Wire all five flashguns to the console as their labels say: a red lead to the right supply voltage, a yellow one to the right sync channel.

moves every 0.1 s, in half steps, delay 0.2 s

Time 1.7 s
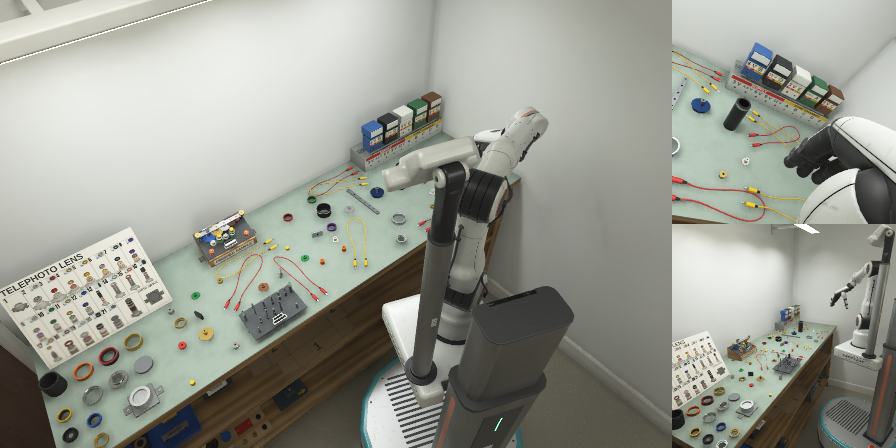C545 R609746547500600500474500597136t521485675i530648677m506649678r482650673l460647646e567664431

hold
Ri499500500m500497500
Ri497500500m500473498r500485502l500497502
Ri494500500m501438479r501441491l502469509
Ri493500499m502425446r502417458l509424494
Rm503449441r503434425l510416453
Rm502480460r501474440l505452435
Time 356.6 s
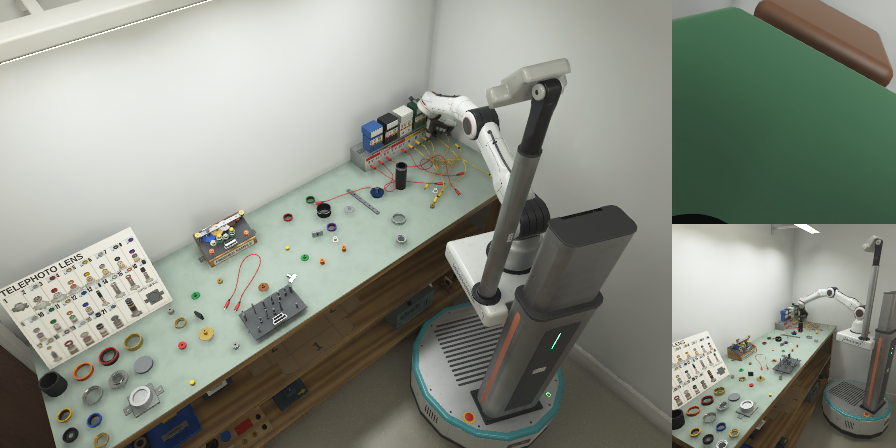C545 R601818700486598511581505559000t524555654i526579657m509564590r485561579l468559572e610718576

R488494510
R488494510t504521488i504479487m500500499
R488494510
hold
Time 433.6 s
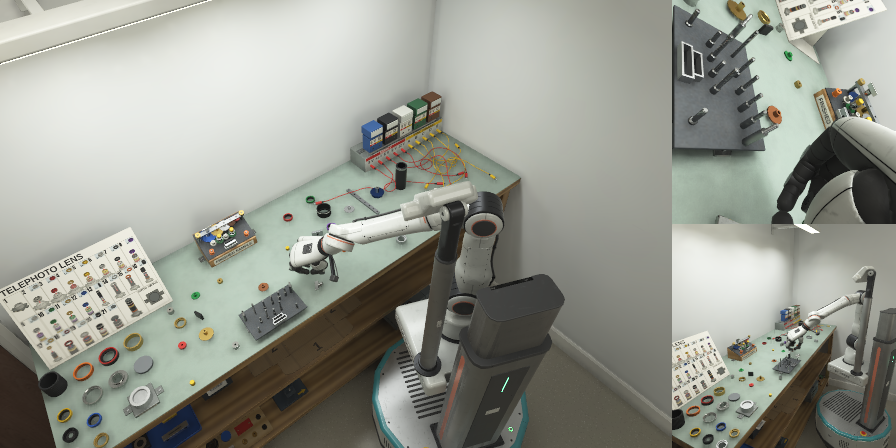C545 R459811501504596529401500515000t525553654i526577657m509562606r486557594l470555584e586714465

R505502497498518504500t499484502i498517500
R505502497496522505500t499486501i498514500
R505502497496524505500t499492500
R505502497496526505500t499497499
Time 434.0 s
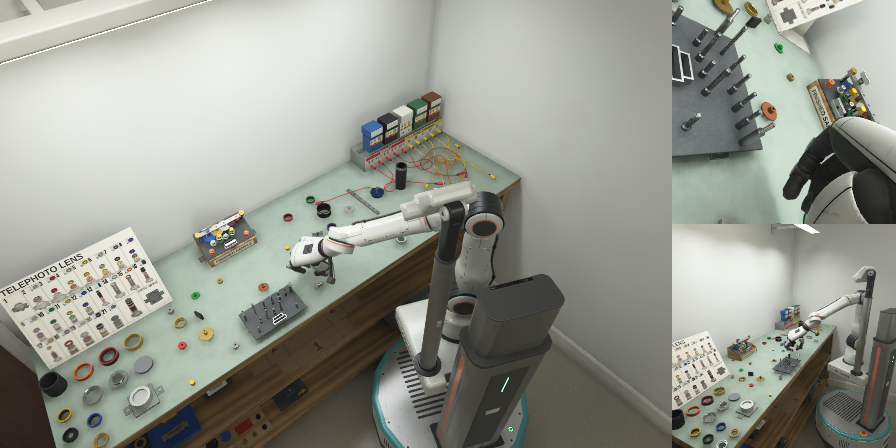C545 R460812500505597526404498528022t524536656i524597657m509562606r486557594l470555584e586714465

R507504496495528503500t500499499
R508504495495530503500
R507504496496532505500
R507504496496532505500
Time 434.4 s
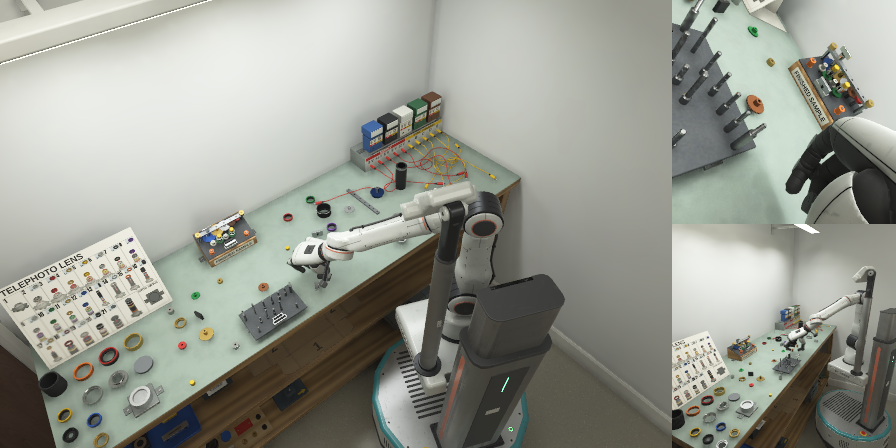C545 R461813499507598520412496548027t523532655i523601657m509562606r486557594l470555584e584714465

R508504495496534505500
R508504495494534506500
R508504495493534504500
R508506495493534504500
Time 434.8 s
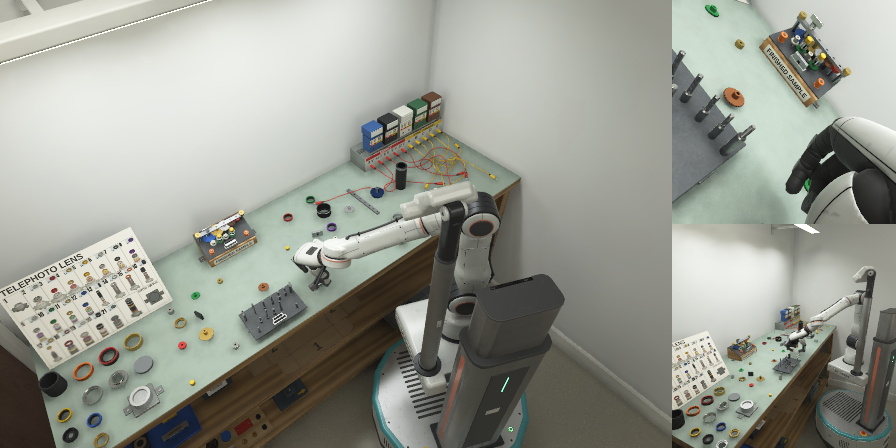C545 R462814497506599514430494572027t523532655i523601657m509562606r486557594l470555584e582714465

R508506495495534503500
R507504496495532503500
R506504494494532506500
R507504496496532505500
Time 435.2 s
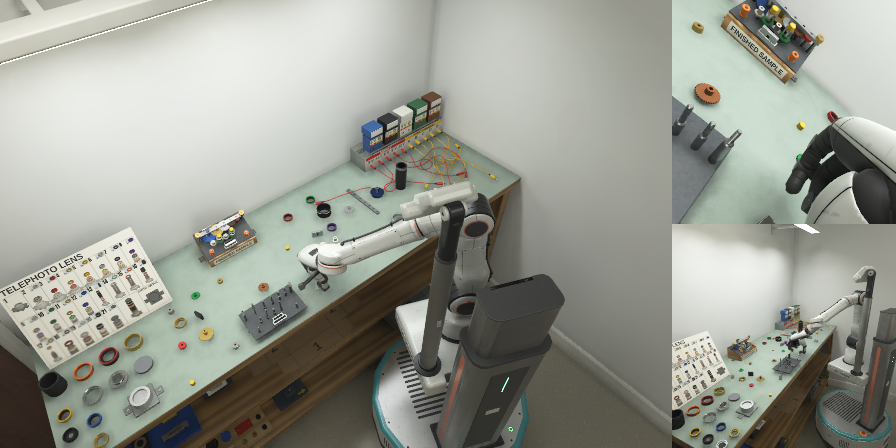C545 R464816495505600508451496587027t523532655i523601657m509562606r486557594l470555584e578714465

R507504496495530503500
R507504496495528503500
R507504496495526503500
R505504497495524503500
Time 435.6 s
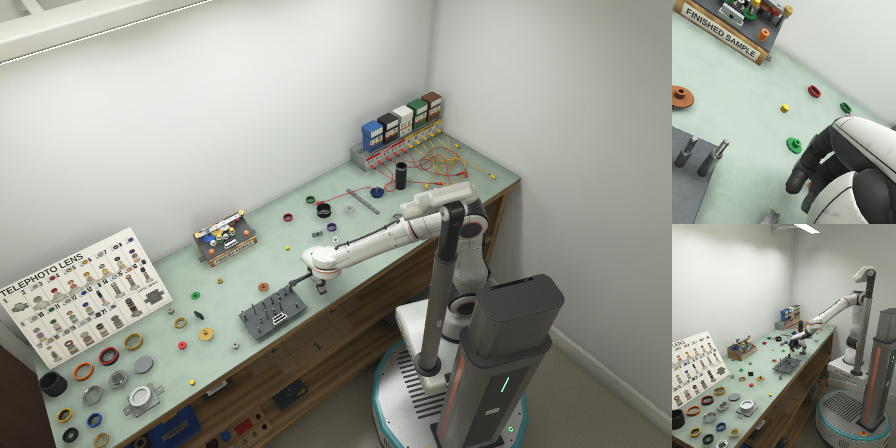C545 R465817494502600503473497596027t523532655i523601657m509562606r486557594l470555584e574715464

R505502497497520502500
R505502497497518502500
R503502498498512501500
R503500501
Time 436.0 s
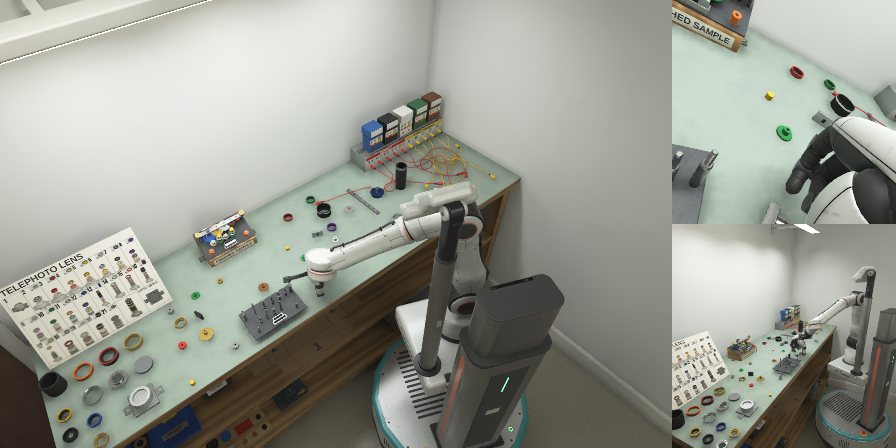C545 R465817493500600500488500599027t523532655i523601657m509562606r486557594l470555584e571715464

hold
hold
R503506501
R503514501
R501518502
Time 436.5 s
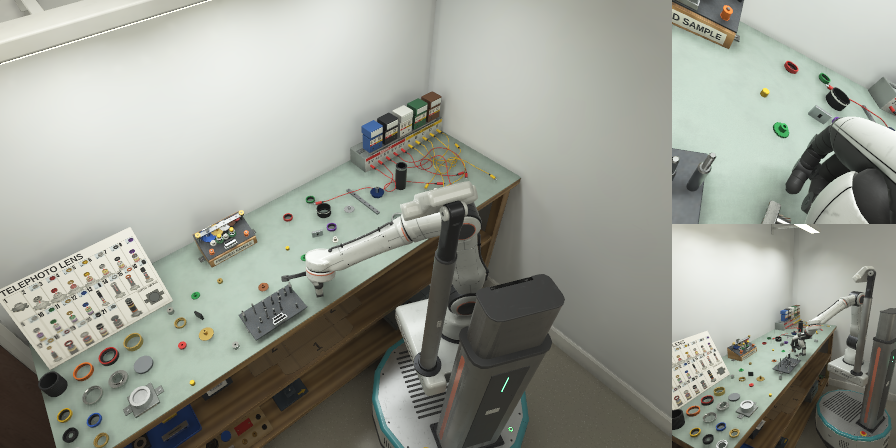C545 R465818493500600500489500599027t523532655i523601657m509562606r486557594l470555584e570715464

R501516502
R503514501
R503510501
hold
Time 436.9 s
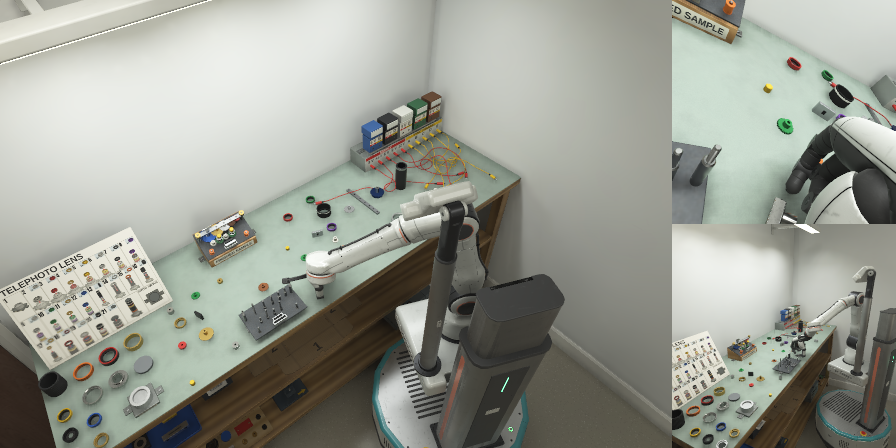C545 R465822493501600500489500599027t523532655i523601657m509562606r486557594l470555584e568716464

hold
hold
R500500500
R500502500
R503504501
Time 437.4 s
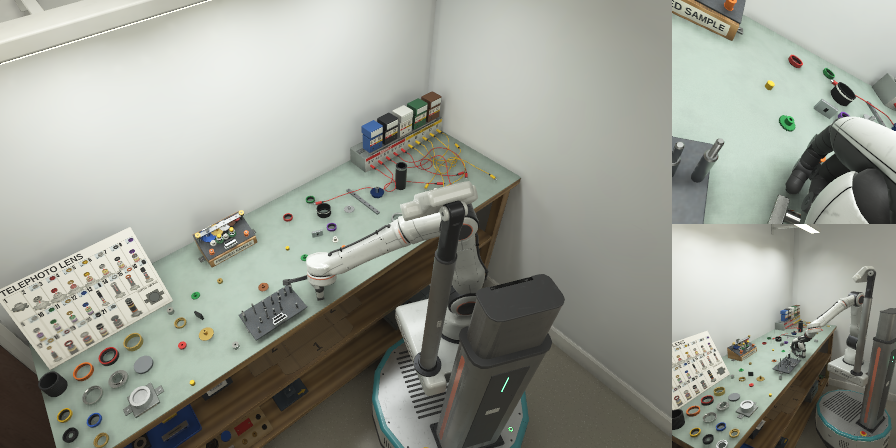C545 R465823493500600500489500599027t523532655i523601657m509562606r486557594l470555584e568716464

R503502501
R503498501
hold
hold
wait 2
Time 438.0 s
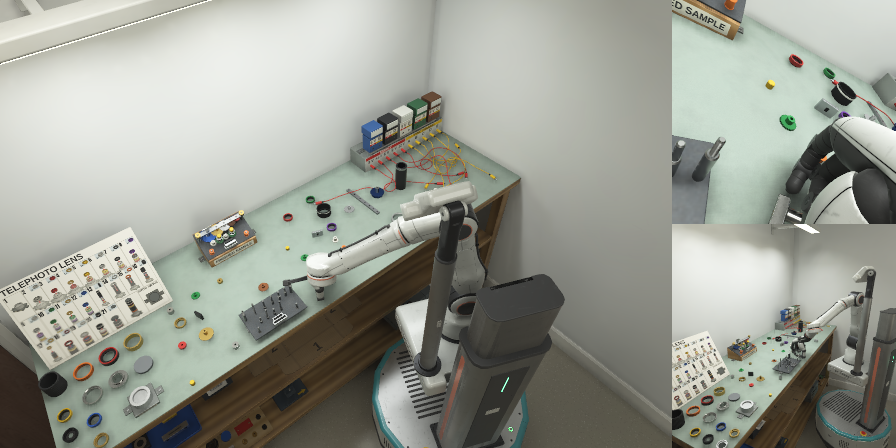C545 R465823493500600500489500599027t523532655i523601657m509562606r486557594l470555584e568716464

hold
Rt500504500i500498500
Rt501507500i501495500
Ri501495500
Rt500504500i500495500
Ri500495500
Rt500498499i500499499m500500499
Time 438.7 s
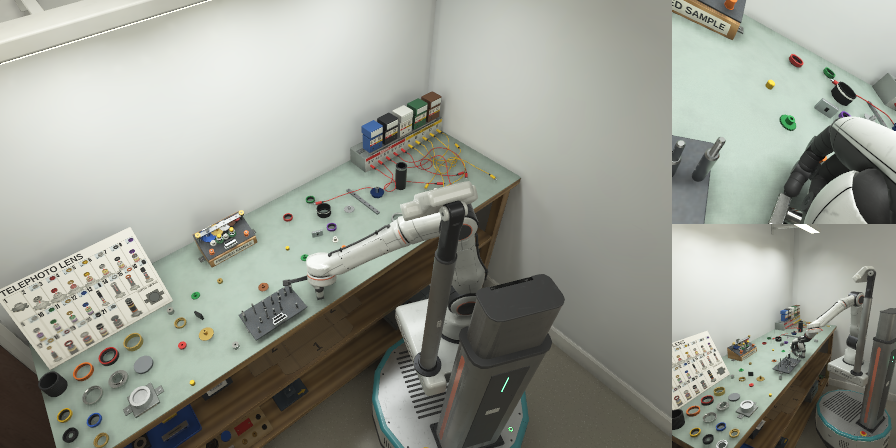C545 R465823493500600500489500599018t524539655i524595657m509562606r486557594l470555584e568716464

Rt500500498i500497498m500500496r500500497l500501498
Rt500502498m500499495r500500496l501500496
Rt501504499i501496499m500500495r500500496l501501496
Rm500500495r500500496l501501496
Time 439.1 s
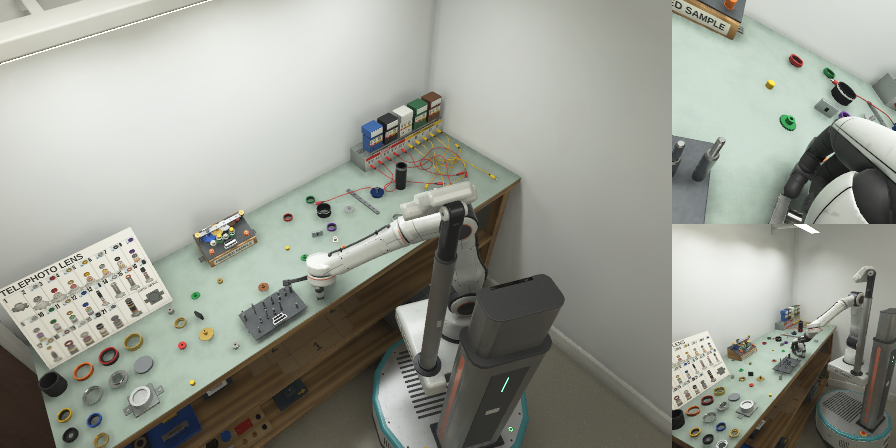C545 R465823493500600500489500599018t524538654i524594656m509562602r486557591l470556582e568716464

Rm500500496r500501496l501501496
Rt500504500m500500496r500501496
Rm500500496r500501496l500501497
Rt500504499m500501496r500501497l500501497
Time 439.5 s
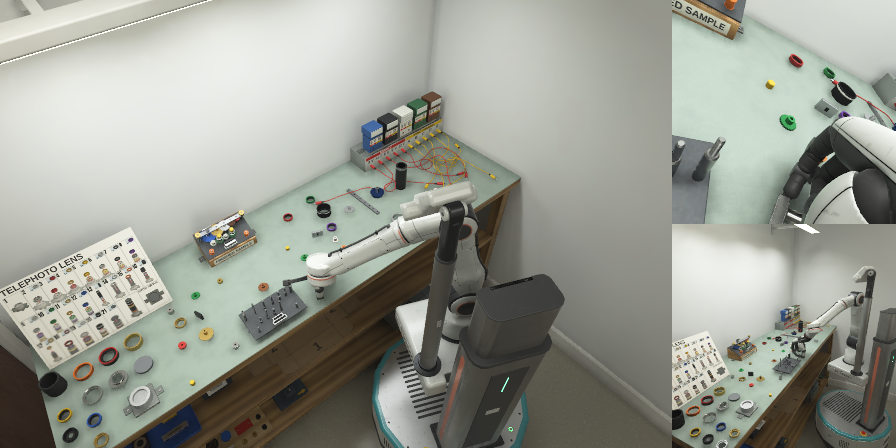C545 R465823493500600500489500599017t524538654i525593656m509562596r486558586l470557577e568716464

hold
Rm500501498r499502498l500501499
R504500502498496501500
R507500503498488501500
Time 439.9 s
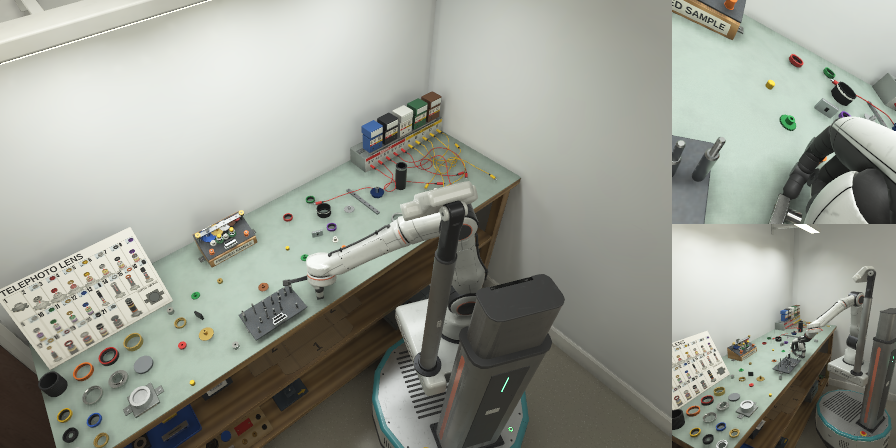C545 R465823493500600500489500599018t524539655i525593656m509563592r486559582l470558574e568716464

R512498504500480500500
R513498506500476500500
R513500506501474502500
R516498506501472502500
